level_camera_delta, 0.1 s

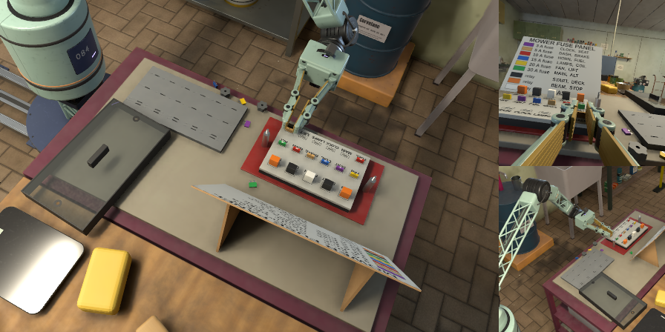R 183 876 633, -43 8 -90, -90 0 44, 17. Base. Camera 1800, 7 87 49, 100 -8 0

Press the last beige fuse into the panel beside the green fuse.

R500510499503500499492 B500500500
